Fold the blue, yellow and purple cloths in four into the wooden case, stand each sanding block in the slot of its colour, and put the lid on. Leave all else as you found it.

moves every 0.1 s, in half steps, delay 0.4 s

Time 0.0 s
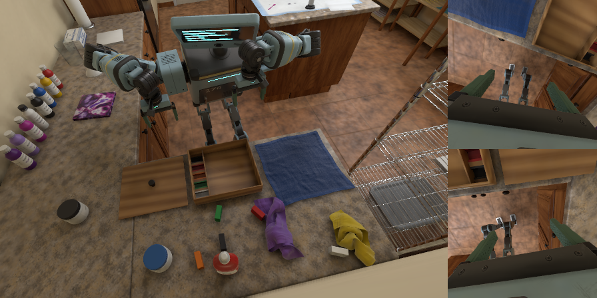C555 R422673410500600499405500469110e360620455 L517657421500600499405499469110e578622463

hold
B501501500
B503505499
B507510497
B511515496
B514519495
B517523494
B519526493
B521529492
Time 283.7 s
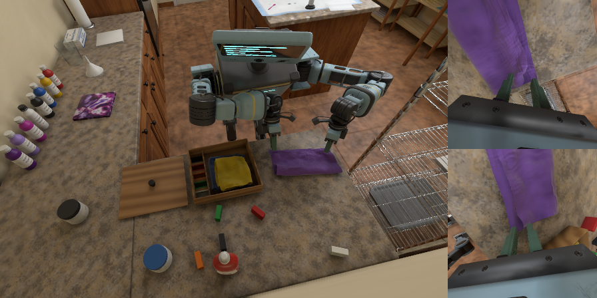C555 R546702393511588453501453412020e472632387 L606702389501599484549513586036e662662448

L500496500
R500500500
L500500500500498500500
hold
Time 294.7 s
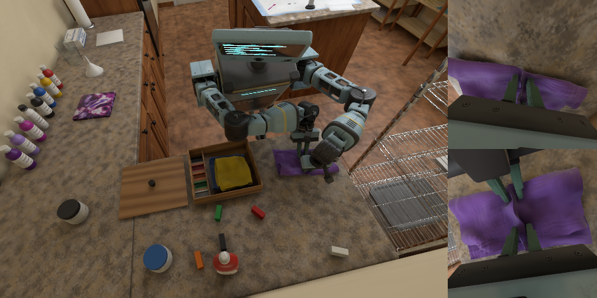C555 R578710385502588453400500495016e503659389 L581711366499598520400500494019e629658415

L503506500502500501497
hold
L500508500500500500497
L500506500
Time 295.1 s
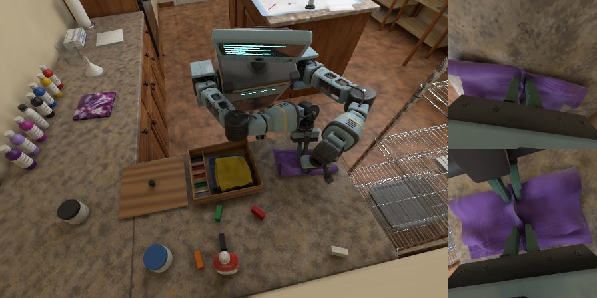C555 R578710385502588453400500494013e503659389 L581711366499598520400501494015e629658415

hold
hold
hold
hold
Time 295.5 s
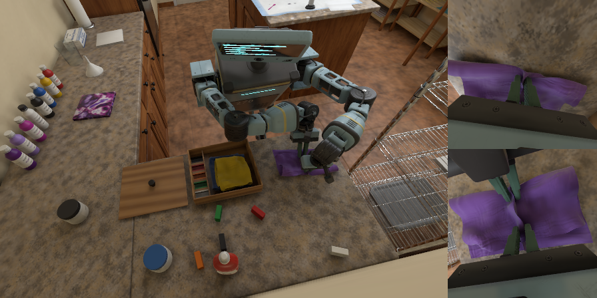C555 R578710385503588453400500494013e503659389 L581711366499598520400500494010e629658415

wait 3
R500506500502500501495 L501506498500500500496
R502504501
hold
R500506500500500500496 L500506500500500500497
hold
L498506499
hold
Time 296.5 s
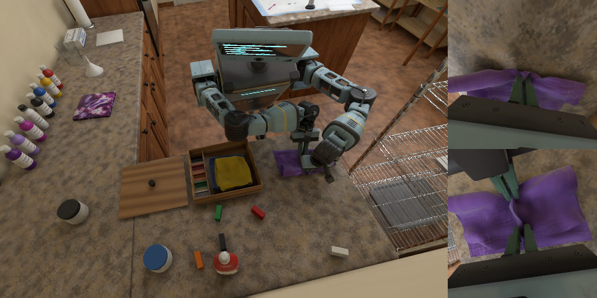C555 R578710386502588453400499494010e503659389 L581711366499598520400500494005e629657415

R498506499502500501497
hold
R498506499500502500497
hold
R500502500502500501500 L498502499
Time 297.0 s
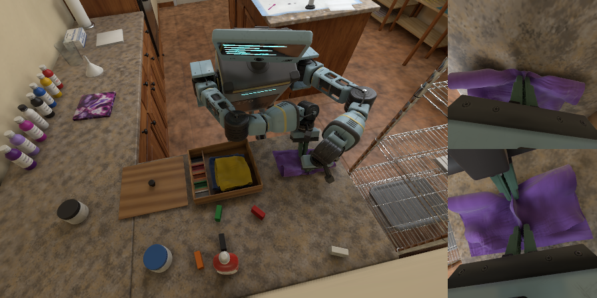C555 R578710386503588453400500494004e503659389 L581711366499598520400500494003e629657415

R500492497502498501500 L498494499
R500478497 L498484499500498500500
R498464499501498498500 L498468499
R497456498 L498458499500498500500
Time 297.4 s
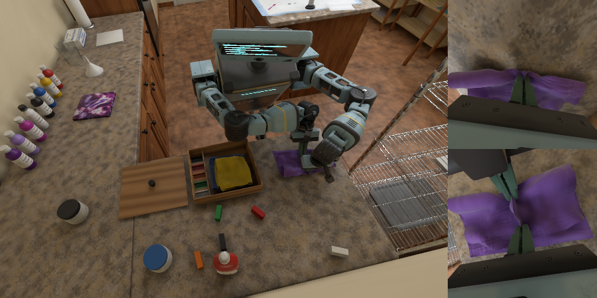C555 R578710386503588453400500495003e503659389 L581711366499598520400500494003e629657415

R495452496500498500500 L495456496500496500500
R494452495497496500500 L494454495500496500500
R494454495 L494454495
R495454494498498499500 L495454496498496499500
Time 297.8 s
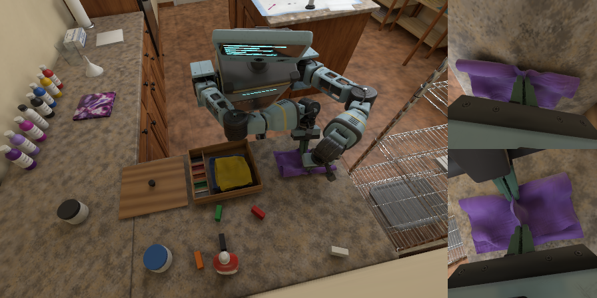C555 R578704385503589454400500493003e502657388 L581706366499598520400500493003e629656415

R495454494498496499500 L495454496
R494454495e488466503 L495454496498496499500
R494454495500498500500e487452508 L495454494e484470501
R492452494497496500500e486452509 L495454496499498502500e486458505
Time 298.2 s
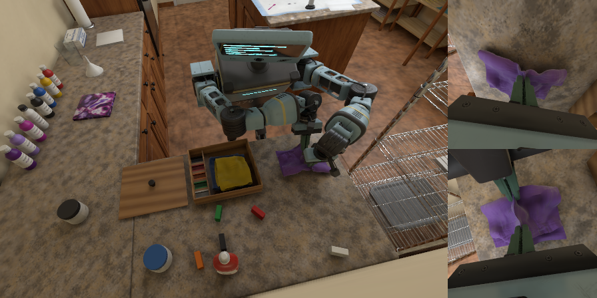C555 R577694384504588453400500491003e500652388 L580696365498598520400500491003e627651415

R494452495e487462508 L494454495497496500500e485456506
R495458496498498499500 L495460496e486470505
R496468495500498500500 L498468496
R498480496500498500500 L498480496500498500500
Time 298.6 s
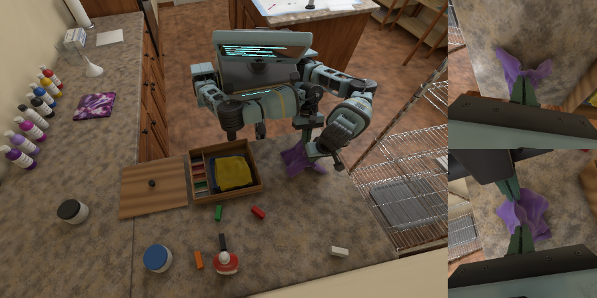C555 R575682383506587452401500488003e497642390 L578684364498598519401500488003e623643415

R498490499 L498490499
hold
hold
hold
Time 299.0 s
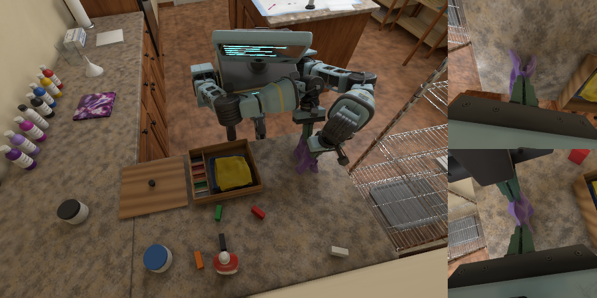C555 R574675382507587451401500486003e496638391 L578677363498598518401500487003e621639416

hold
hold
hold
hold
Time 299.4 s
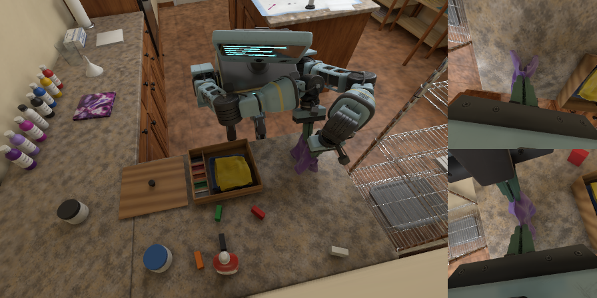C555 R574674382507587451401500486003e495638391 L577676363498598518401500486003e621638416

hold
hold
hold
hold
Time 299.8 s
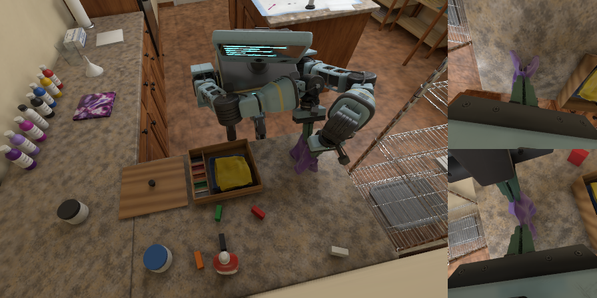C555 R574674382507587451401500486003e495638391 L577676363498598518401500486003e621638416

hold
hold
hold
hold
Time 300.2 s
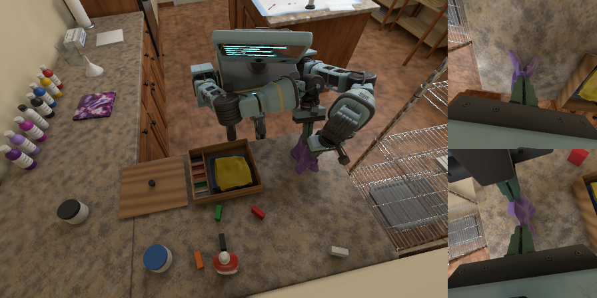C555 R574674382507587451401500486003e495638391 L577676363498598518401500486003e621638416

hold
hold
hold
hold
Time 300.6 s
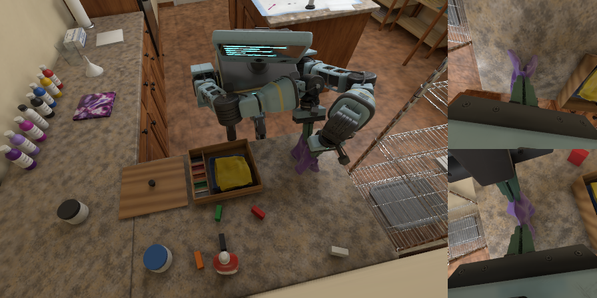C555 R574674382507587451401500486003e495638391 L577676363498598518401500486003e621638416

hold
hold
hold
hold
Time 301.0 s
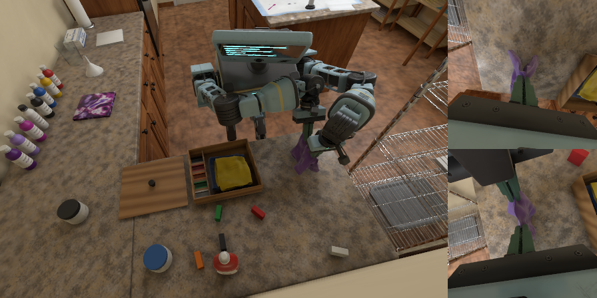C555 R574674382507587451401500486003e495638391 L577676363498598518401500486003e621638416

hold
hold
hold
R501502498499498494500 L501502498499500494500
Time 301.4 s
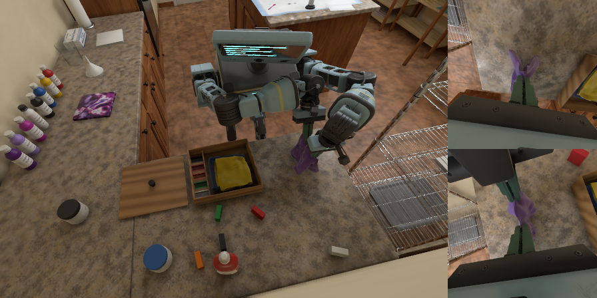C555 R574674382507587451401500486003e495638391 L577676363498598518401500486003e621638416

R500504497498498489500 L500504497497498488500e489482504
R500506497499496482500 L500506497496496482500e480472503
R500506497497496478500 L501506496494496478500
R501506496498496476500 L502508494493498475500
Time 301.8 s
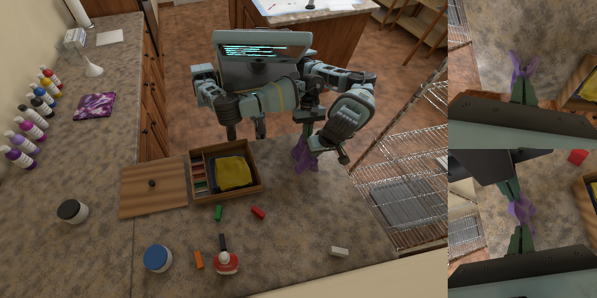C555 R574674382507587451401501486003e495638391 L578676363498598518401501486003e621638416

R501508496498496476500 L504506495496496475500
R501506496498496479500 L501504496497496480500
R500504497499498484500 L500504497496498485500
hold
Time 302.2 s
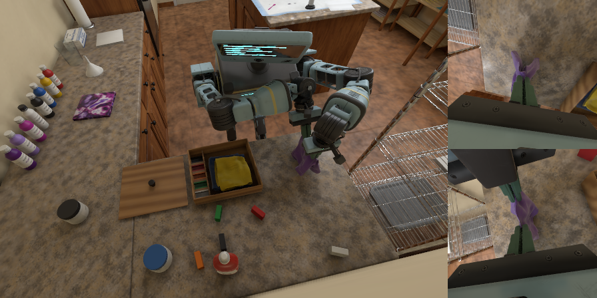C555 R574676382521584450402514484003e490640388 L578677362512598514402514484003e617634416

hold
hold
hold
L500500500 B500498500
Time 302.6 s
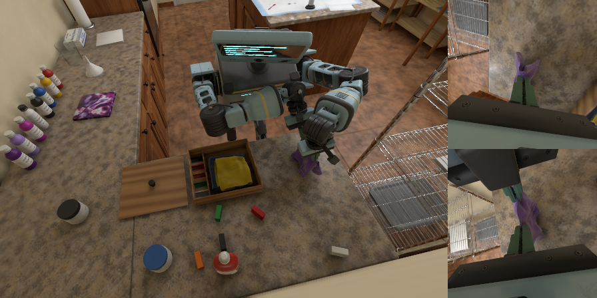C555 R574677381533580450406528481003e483644384 L578678361525596512406527481003e612633415

B500494500
B499489500
B498484500
B498479500
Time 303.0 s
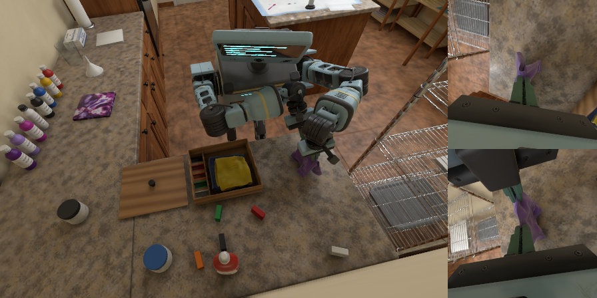C555 R574677381533580450406527481003e482644384 L578678361525596512406527481003e612633414

B499475500
B498472500
B498470500
B498467500
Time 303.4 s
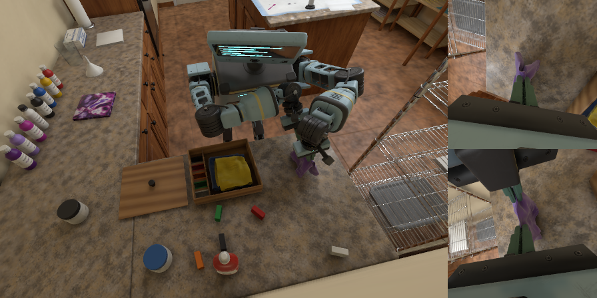C555 R569677380533580450406527481003e478644384 L573678361525596512406527481003e607633414

B497465500
B497464500
B498464500
B498464500
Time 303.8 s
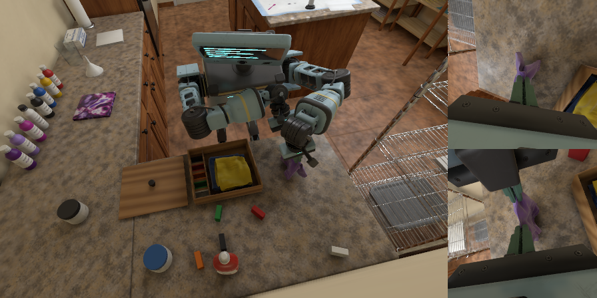C555 R556677378533580450406527481003e466644382 L560678359525596512406527481003e595633413

B497465500
B497467501
B498469501
B498471500
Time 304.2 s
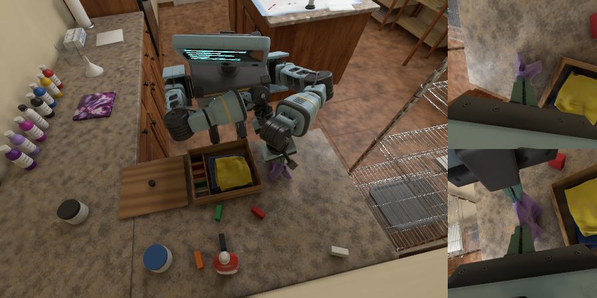C555 R540677376533580450406527481003e450644380 L544678357525596512406527481003e580633410

B498474500
B498478500
B499482500
B499487500
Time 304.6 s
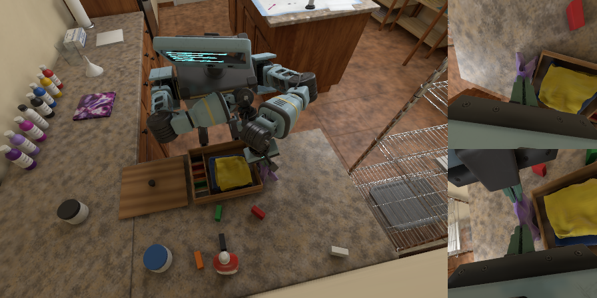C555 R524677375533580450406527481003e433644378 L528678355525596512406527481003e562633408

R503500500 B499492500
B500496500
hold
hold
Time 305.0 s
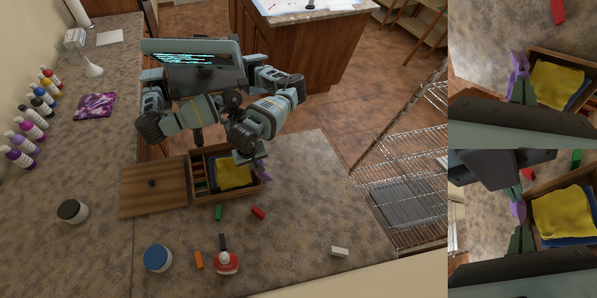C555 R516677374533580450406527481003e426644377 L520678354525596512406527481003e555633408

hold
hold
hold
R494502498 L494502498
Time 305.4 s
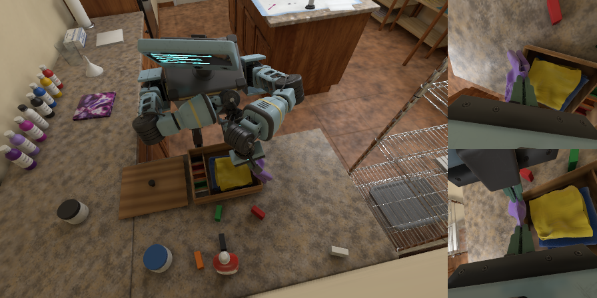C555 R515677373533580450406527481003e423644377 L519678354525596512406527481003e552633407

R487506498500500497500 L487506498500500497500
R478510496501500496500 L478510496501500496500e472496491
R471514496502500494500 L472512494502500494500e460490493
R469514495502500494500 L470512493502500494500e459494492
R470514493502500494500 L469516495502500494500
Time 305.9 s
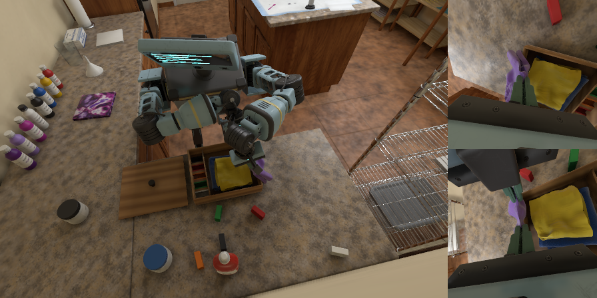C555 R514677373533580450406527481003e423645377 L518679354525596512406527481003e552633407

R472516494501500496500 L472516494501500496500
R471518496 L472518494500500497500
R472518494501500498500 L472518494500500497500
R472518494501500496500 L472518494500500497500
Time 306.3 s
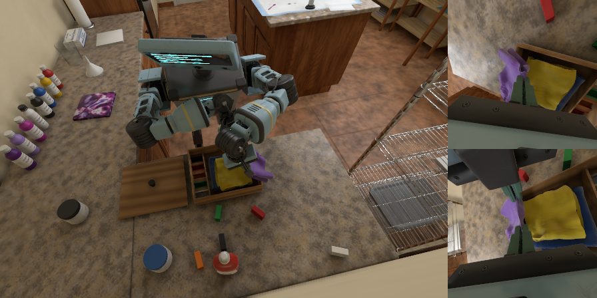C555 R508679372536579450407531481003e416647374 L512681353529595513407531481003e545632405

R472518494 L472518494500500497500
R472520494501500498500 L472518494500500497500
R474520495 L474520495
R472520494 L474520495
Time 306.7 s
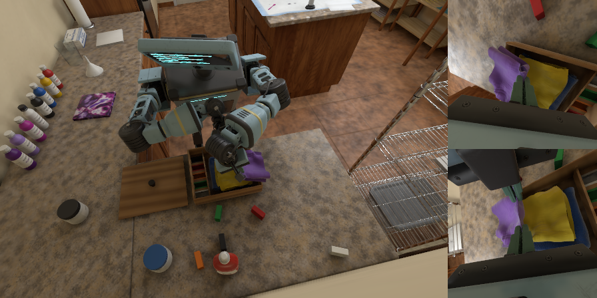C555 R501684371539578451408534482003e406652373 L505685351532594514408534482003e536635403

R472520494 L472520494
R472520494499500502500e472508501 L472520494499500502500
R474520495e473504503 L472522494
R474520495500500503500 L472522494500500503500
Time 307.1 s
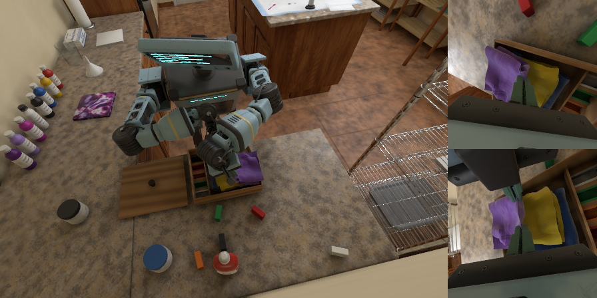C555 R496687370540578451408536482003e401655372 L500689350533593514408535481003e532638401

R471522496500500503500 L472520494
R472522494 L474520495499500502500
R480518497499500502500 L478516496499500502500e486524495
R487512498 L485512496499500502500e494524495
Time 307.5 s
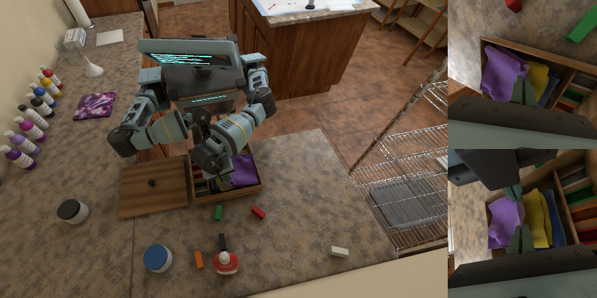C555 R490692368539578451408535482003e395657373 L494694349533594513408535481003e526641400

R493506500 L494508498
hold
hold
hold
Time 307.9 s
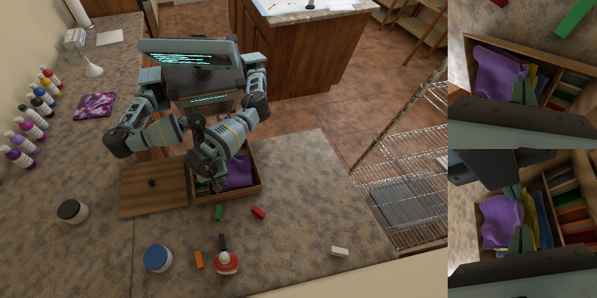C555 R484696367538578450408533481003e389660373 L488698348531594513408533481003e521646399

R498502499500500503500 L498502499500500503500
R494504498501500506500 L494504498500500507500
R491506498498500509500 L491506498498500509500
R490508497497500510500 L491508498498500509500
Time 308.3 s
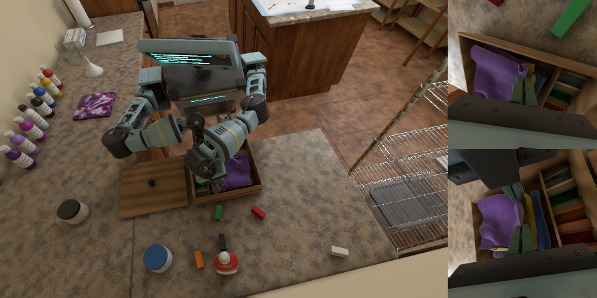C555 R483697367538578450407533481003e388660373 L487699348531594513407533481003e521647399

R491508498498500509500 L491508498498502509500
R494504498500500507500 L494506498500502507500
R496502499 L496502499499500504500
hold
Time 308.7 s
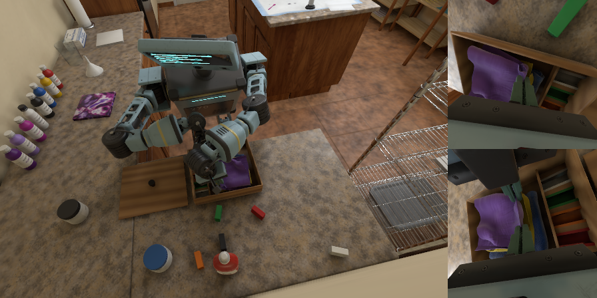C555 R482698367534580450406528481003e389660373 L486700348526596513406528481003e522648399

hold
hold
R500500500500500500519 L501500498500500500519
hold
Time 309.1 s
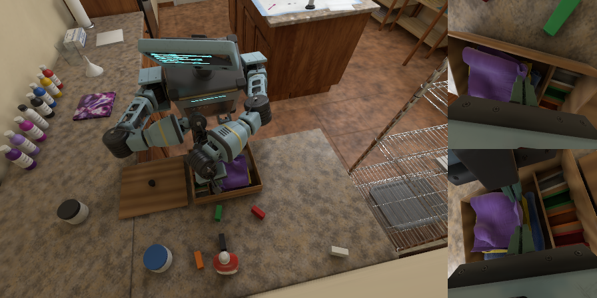C555 R481699367530581449405524481003e390659373 L485701347522597512405524482003e524648398

L500502500
hold
hold
hold
hold
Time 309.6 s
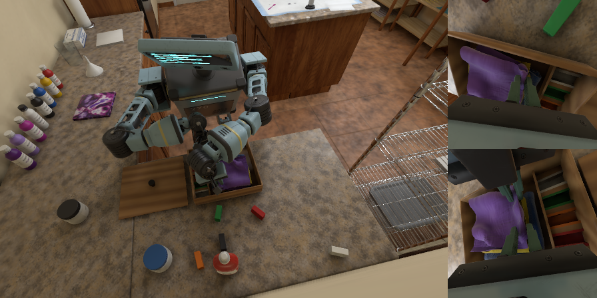C555 R481699367530581449405524481022e389659373 L485701347522597512405524482017e524648398

hold
R497490500499500504500 L496488499499500504500
R494476501498500509500 L494476498498500509500
R496462502498498513500e514462501 L492462497496500512500
R496454502495500516500e519450504 L495454496496500515500
R503452502496500515500 L505452496496498515500
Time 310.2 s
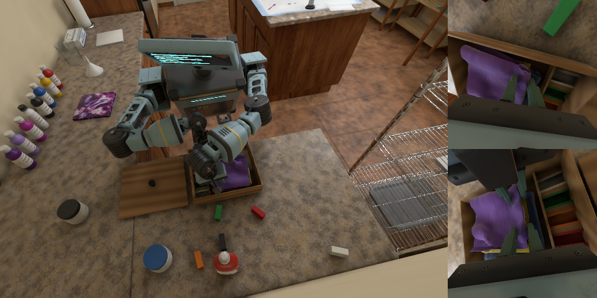C555 R481699367530581449405524481022e389659373 L485701347522597512405524482022e524649398

R515456506499500512500 L515456496498498513500
R522456507497500510500 L524456495499500512500
R525458506497500510500 L527458497498502509500
R527456507498500509500 L528458499498500509500
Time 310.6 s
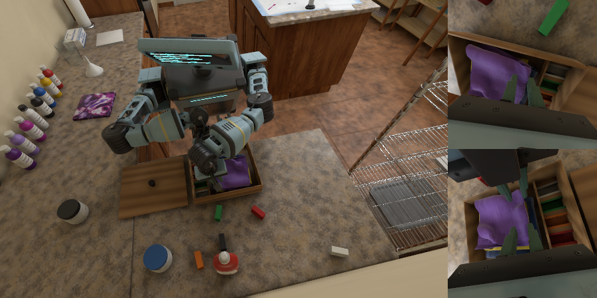C555 R479691367523582447403514481022e393651374 L483693346513599509403515481022e527645399

R526458509498500509500 L530458497498500509500
R527458507498500509500 L530458497498500509500e524478511
R527460507497500508500e538464516 L527460497500500507500
R521468508498500506500e528464516 L521468498498500506500
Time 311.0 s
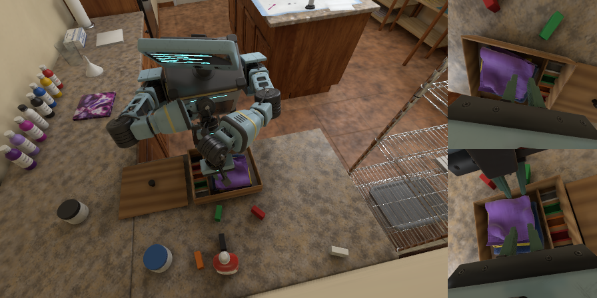C555 R485681368515583446402505480022e404642375 L489682346504600508402505481022e535640401

R514476505499500504500e519470514 L516476499498500506500
R507488500e507484508 L508488499
hold
hold
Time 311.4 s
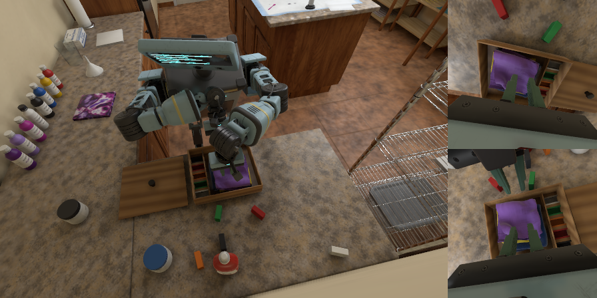C555 R490673370510583445402499480022e410637377 L494674345498600507402499481022e539637402

hold
R483500500503498502500
R464498498508498503500
R444496498512496501500
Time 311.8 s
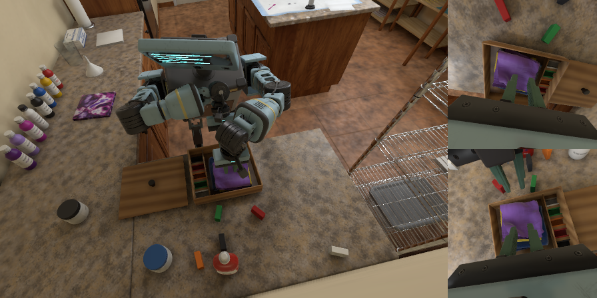C555 R492669371508583445402497480022e413633379 L496671345495600506402496481022e541636403

R428496499515494504500
R422496497516494505500
R422496497516496505500e422508504
R422496497515496504500e418492517
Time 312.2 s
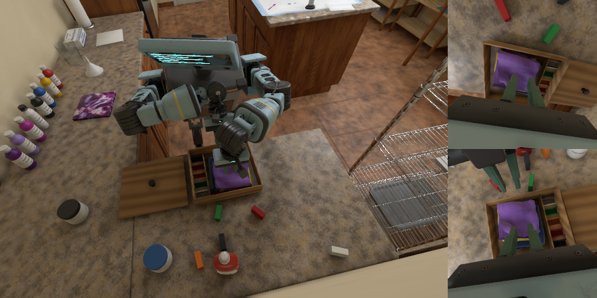C555 R486669371508585448402496479022e406634378 L496671345495600506402496481022e541636403

R422496497515494504500e417494521
R422498494516494505500e425510517
R422502492516494505500e431520516
R424504491514494505500e435522517
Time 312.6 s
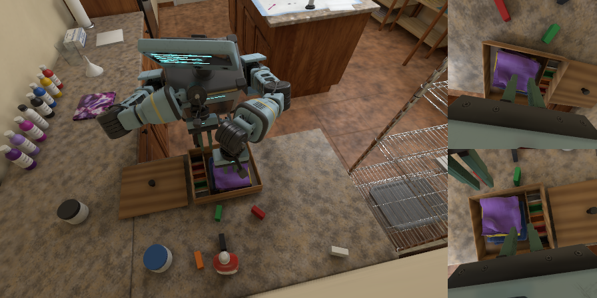C555 R471668370508590458403496475022e393636378 L496671345495600506402496481022e541636403

R424504491514494505500e439522519
R423502490514496505500e438520524
R424502491514496505500
R440502493512496504500
